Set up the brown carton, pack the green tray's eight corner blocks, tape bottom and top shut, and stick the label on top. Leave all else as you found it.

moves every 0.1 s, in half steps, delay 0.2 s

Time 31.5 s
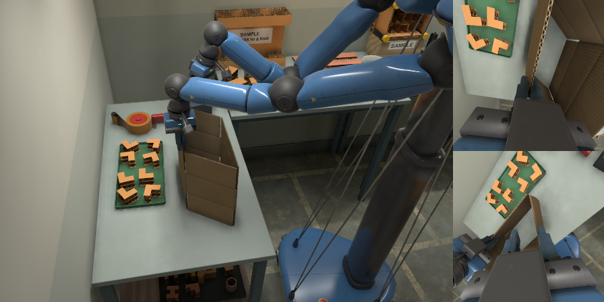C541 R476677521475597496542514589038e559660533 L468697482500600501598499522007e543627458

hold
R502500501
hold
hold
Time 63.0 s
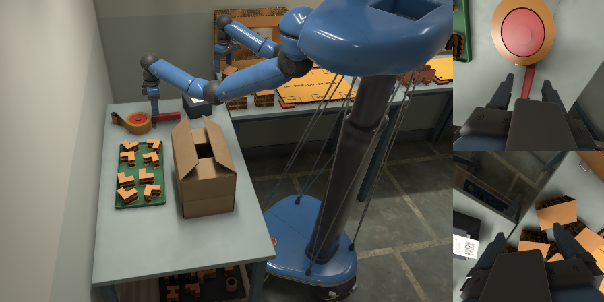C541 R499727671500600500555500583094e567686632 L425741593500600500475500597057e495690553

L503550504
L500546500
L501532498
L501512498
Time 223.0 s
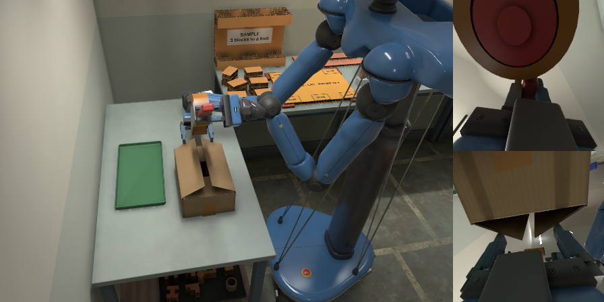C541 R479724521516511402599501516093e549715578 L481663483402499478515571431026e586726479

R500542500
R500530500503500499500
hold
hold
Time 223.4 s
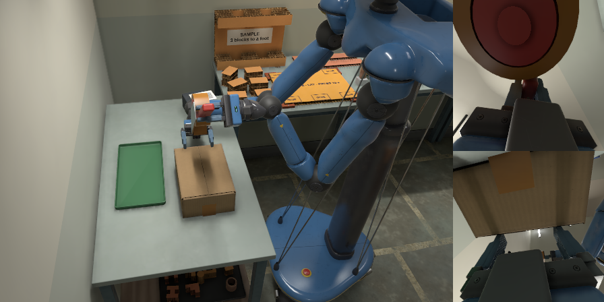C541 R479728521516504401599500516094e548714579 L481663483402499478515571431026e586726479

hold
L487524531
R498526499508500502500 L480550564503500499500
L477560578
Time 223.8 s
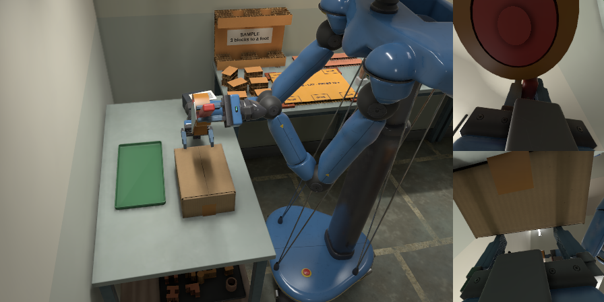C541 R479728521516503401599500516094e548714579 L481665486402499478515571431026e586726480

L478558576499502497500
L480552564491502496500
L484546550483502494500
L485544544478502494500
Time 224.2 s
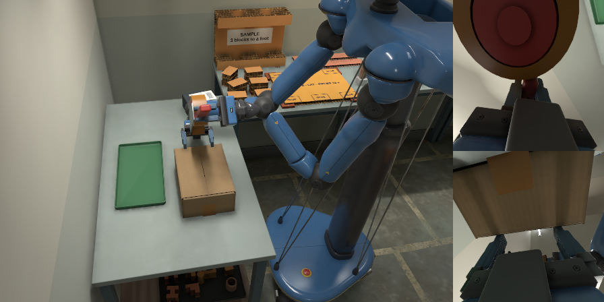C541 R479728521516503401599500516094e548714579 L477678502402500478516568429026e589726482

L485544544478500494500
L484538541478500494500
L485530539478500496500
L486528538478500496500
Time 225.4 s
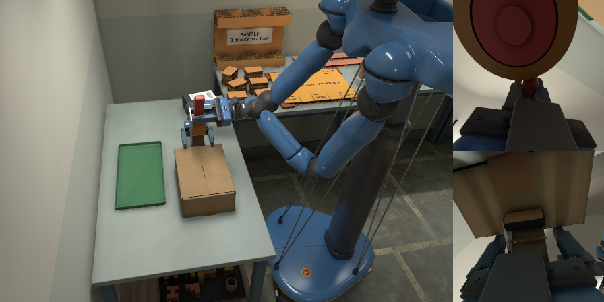C541 R479728521516503401599500516094e548714579 L474690518402500479519537409026e588725487

L501490467513498502500
L501494467513500502500
L501498467513500502500
L500500469513498502500
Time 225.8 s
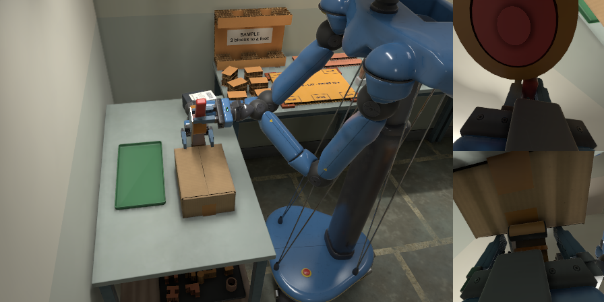C541 R479728521516503401599500516094e548714579 L475687512402500479518549415026e589726484

L500502469513498504500
L502504470513500504500
L501508471514500503500
L500508473514500503500
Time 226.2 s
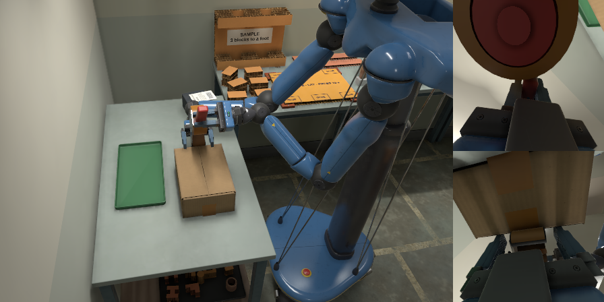C541 R479728521516503401599500516094e548714579 L476687506402500479517559421026e592727481

L500510473514500503500
L499510470514500503500
L501510467513500502500
L503512457509500500500
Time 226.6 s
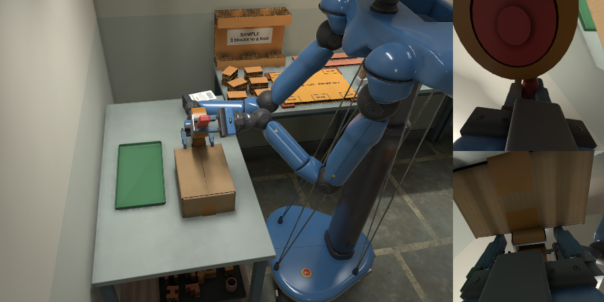C541 R479728521516503401599500516094e548714579 L478689499402500479515568428026e596728478

L506512447504498500500
L508512439503498499500
L507512435501500498500
L507510435500500500500
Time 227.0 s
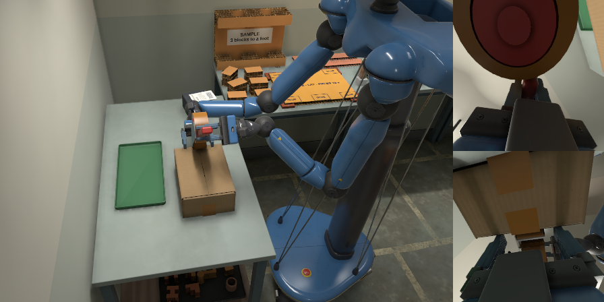C541 R479728521516503401599500516094e547714579 L480690488402500479514574434026e602729474

L507510435
L507510435498498499500
L508510439501500498500
L502508463
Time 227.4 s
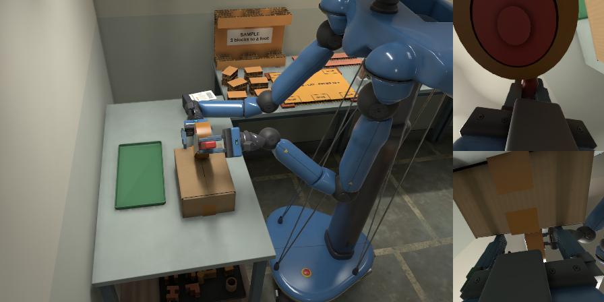C541 R479728521516503401599500516094e547714579 L483691474402500479513576436026e609729471

hold
hold
L493504501
L494506495
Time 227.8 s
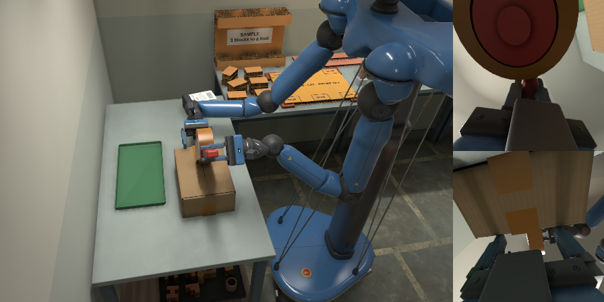C541 R479728521516503401599500516094e547714579 L485692469402500479513577437026e611729471

L499508470498498499500
L504508446498498499500
L507508435498500499500
L508510433500500500500
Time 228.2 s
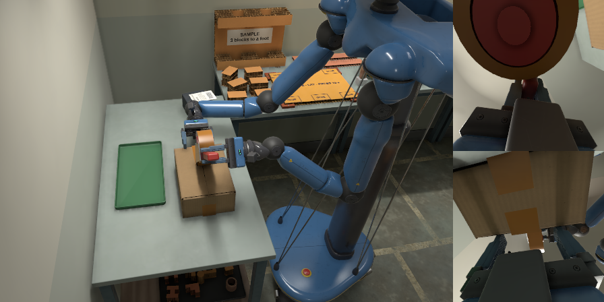C541 R479728521516503401599500516094e548714579 L486692463402500479513578438026e613729471

L507510435500498500500
L507508435498498499500
L507508435498500499500
L508510433500500500500
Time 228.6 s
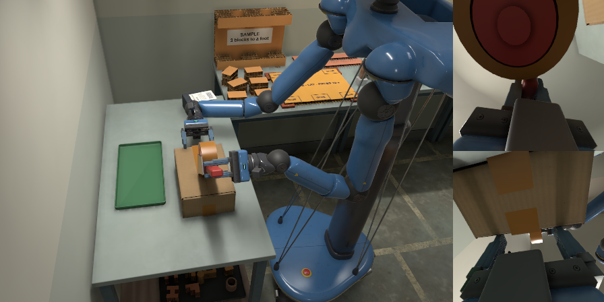C541 R479728521516503401599500516094e547714579 L489693449402500479512580441026e616729472

L508510433500498500500
L507508435498498499500
L506508438499500497500
L505510440501500498500
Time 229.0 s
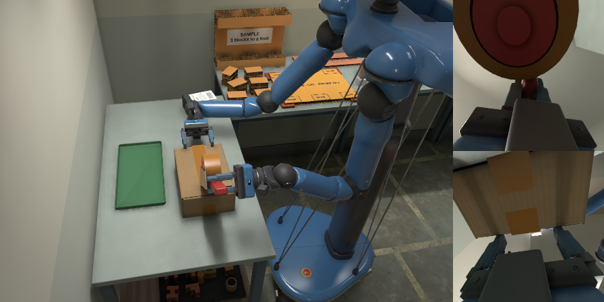C541 R479728521516503401599500516094e547714579 L492694434402500479512582443026e615729474

L506510443500498500500
L505512449500498500500
L501518467
L497528488504500500500
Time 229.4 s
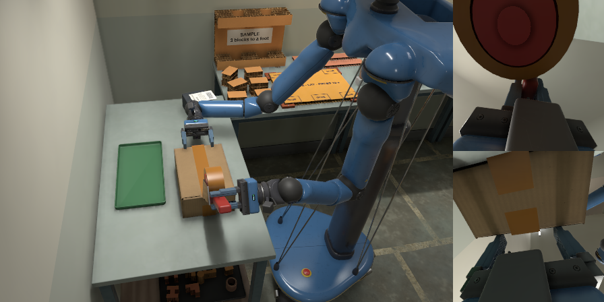C541 R479728521516503401599500516094e548714579 L495696421402500479512582444026e613729473

L493526510
L489520523
L489524522
L492528512
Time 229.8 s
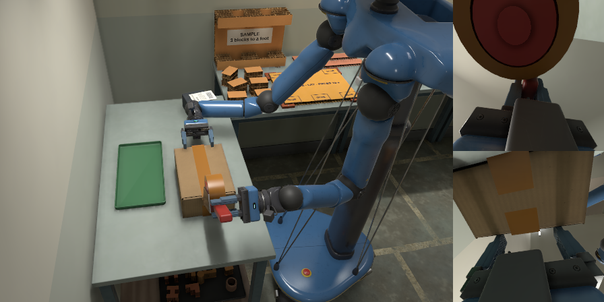C541 R479728521516503401599500516094e548714579 L494702422402500479512583445026e615729475

L493532505
L493530505
L492510516496500498500
L489488528488500497500
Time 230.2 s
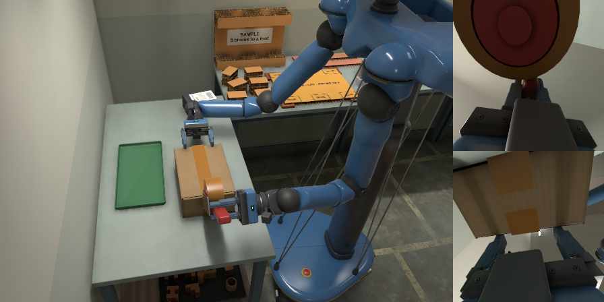C541 R479728521516503401599500516094e548714579 L494708423402500479513582443026e617729476

L487478531484500497500
L488476534484502497500
L489478532484502497500
L488478530484500497500
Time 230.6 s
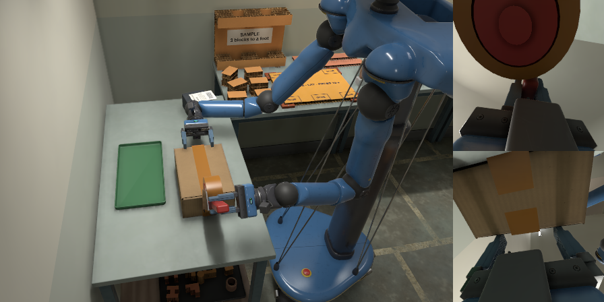C541 R479728521516503401599500516094e548714579 L493704429402500479515571431026e618729475

L489482528482500496500
L489484522484500497500
L495486502487500498500
L499482479494502499500
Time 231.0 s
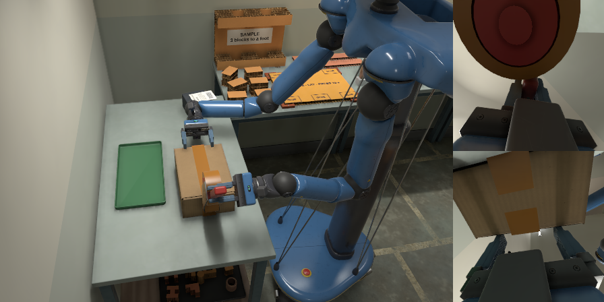C541 R479728521516503401599500516094e548714579 L492700435402501478518559421026e618729474

L501460461504500500500
L505438449513498502500
L505424449514500503500
L504424455513500504500
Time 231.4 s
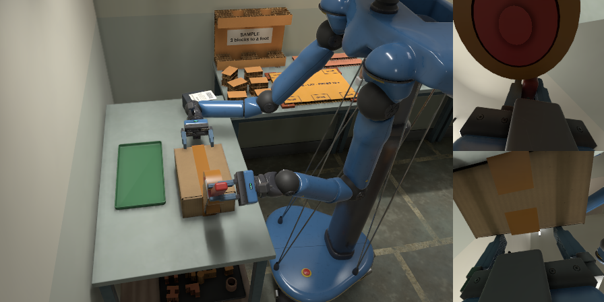C541 R479728521516503401599500516094e548714579 L493691428402501479517559421026e612729473

L499454475510498503500
L495486493
hold
hold
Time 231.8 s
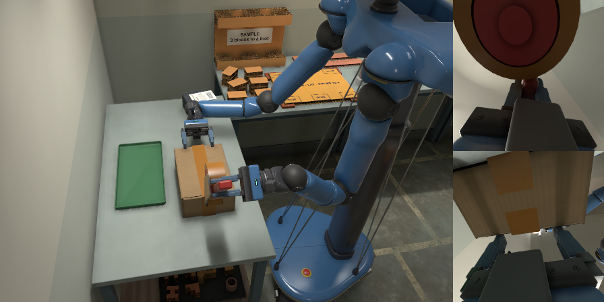C541 R479728521516503401599500516094e548714579 L495680422402500479517564425026e604729468

hold
L494502499
L492502498
L489504499
L489504499
L491504500
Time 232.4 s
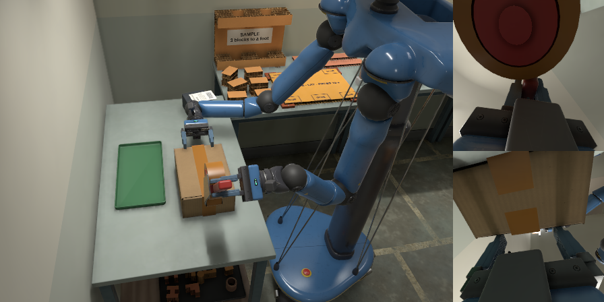C541 R479728521516503401599500516094e548714579 L494680421402500479516564425026e604729468

hold
hold
hold
R502484514508500502460
R508444529508500502460
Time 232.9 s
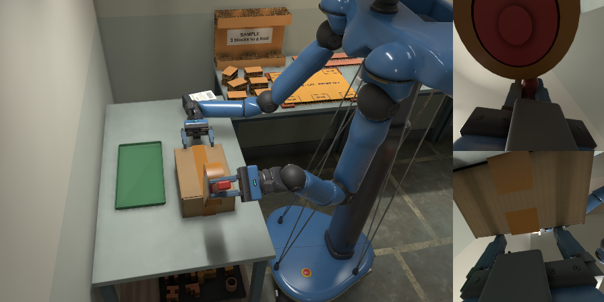C541 R479728521516503401599500516094e548714579 L494681421402500479516564425026e604729468

R527414536505500503460
R551412536
R562412537499498502460
R560414536499498502461
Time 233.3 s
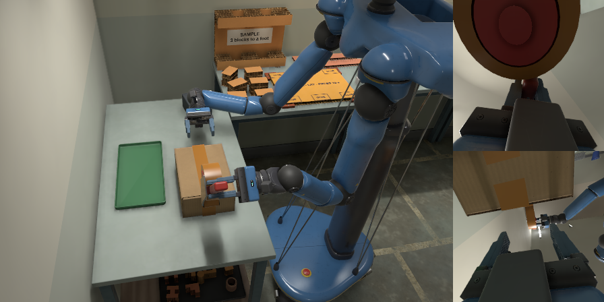C541 R484714528515507401599500515067e555718581 L492681421402501479517564425026e604729468

R557418534
R553424533
R534452521
hold
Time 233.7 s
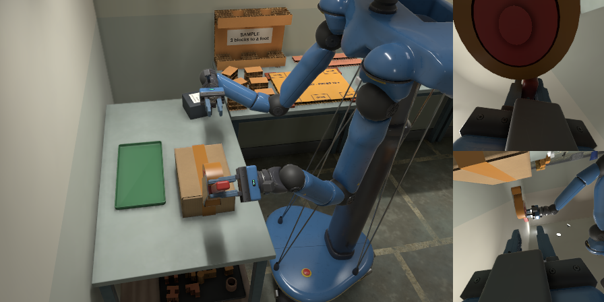C541 R497696536516507402599501516028e561721584 L493681421402500479517564425026e604729468

hold
hold
L500498500
R502500501 B501499494
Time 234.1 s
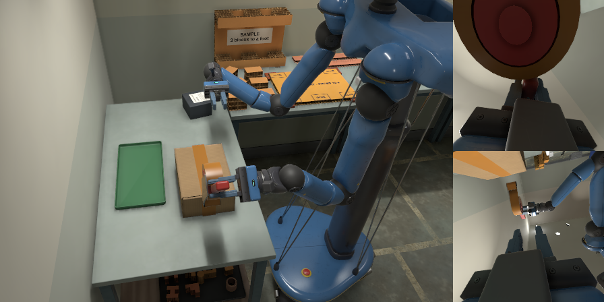C541 R498693537516507402599501516028e561721584 L493681421402500479517564425026e604729468

B502498484
B504498473
B506497464
B508495454
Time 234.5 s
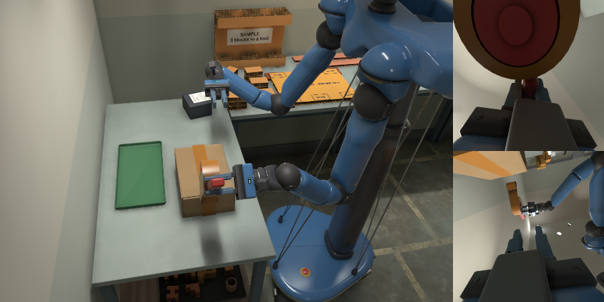C541 R498693543512507401599501512028e563721587 L487681428401500483513564425026e600729469

B509494445
B510494438
B510493433
B511492428
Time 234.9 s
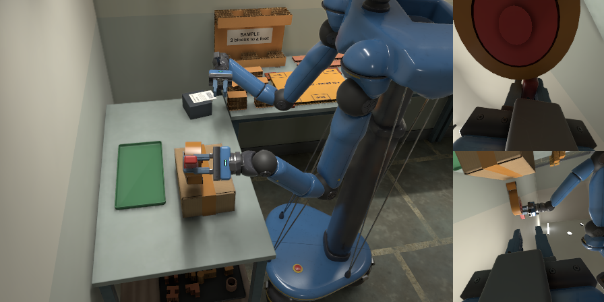C541 R498694565495507400600501495028e569721598 L469681454400501499501564423026e587729476

B512492424
B512492422
B511492423
B511493426
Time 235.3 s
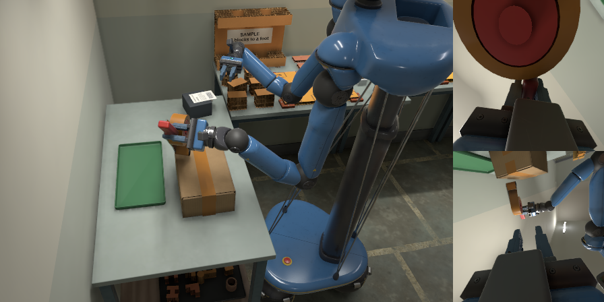C541 R505694596472507404596501472028e582721612 L451681495403501523483564425026e571729489

B511493428
B511493433
B509494439
B508495447
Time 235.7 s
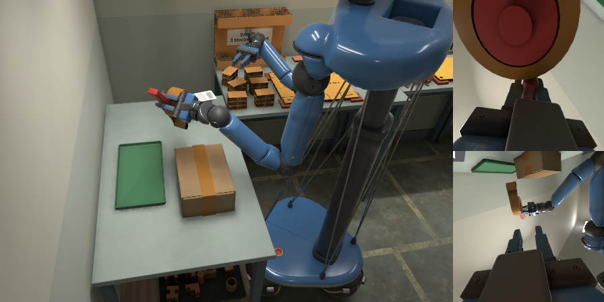C541 R518693624452507413588501452028e597721622 L443681537410500543467564431026e559729504

B507496455
B506497465
B504497475
B502498486
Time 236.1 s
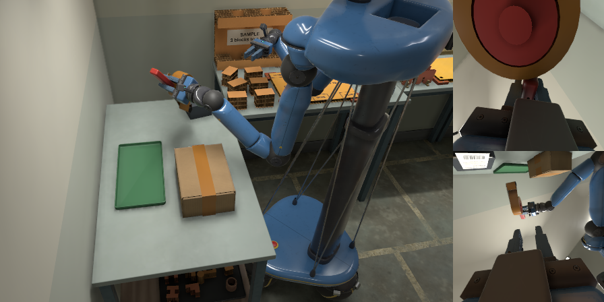C541 R530694640440507420580501440028e608721626 L443681564417501556457564436026e553729516

hold
hold
hold
hold
